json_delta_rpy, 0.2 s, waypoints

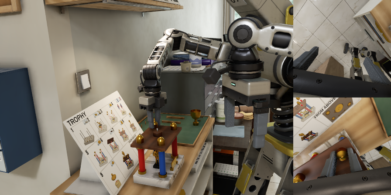R 448 -133 166, 0 0 -100, -80 -60 0, 27. L 342 344 305, 0 0 -100, 0 -100 0, 110. Base. Camera 629 843 535, -15 -96 -25, -98 17 -6

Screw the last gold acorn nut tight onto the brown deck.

{"right": {"position": {"x": 0.1, "y": -0.1, "z": 0.1}, "rotation": {"roll": 0.0, "pitch": 0.0, "yaw": -19.7}, "grip": 0.15}, "left": {"position": {"x": -0.2, "y": -0.1, "z": 0.1}}}
